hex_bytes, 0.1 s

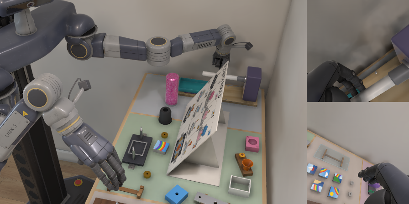R -124 652 546, 0 100 0, 89 0 -46, 96, tips 15 -12 123, 21 106 124, 4 106 125, -13 107 122, -28 104 102. L 320 896 1310, -8 96 -25, -22 -26 -94, 14, tips 9 -31 123, 24 -59 125, 5 -59 125, -10 -43 56, -22 -42 51. Base. Camera 1001, 0 63 78, 100 0 0

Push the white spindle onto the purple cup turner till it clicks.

80480C8048008008000008008008008008008008008008008008008008008008007CB7FB806800800800FFE8008008008008008008008008008008008008008008008068037FC
